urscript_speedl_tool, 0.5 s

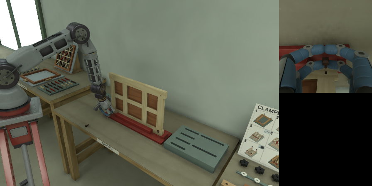R -220 840 1300, 19 95 24, -78 0 63, 0, tips 19 -8 130, 18 5 130, -18 9 131, -18 -9 131. Base. Camera 872, 0 45 89, 100 -1 0

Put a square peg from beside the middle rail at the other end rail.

speedl(in_tool([-0.039, 0.002, 0.012, -0.02, 0.05, 0.01]), a=5)
rq_move(255)
set_thumb([0.000, 0.000, 0.000])
set_index([0.000, 0.000, 0.000])
set_middle([0.000, 0.000, 0.000])
set_ring([0.000, 0.000, 0.000])
set_base([0.000, 0.000, 0.000])
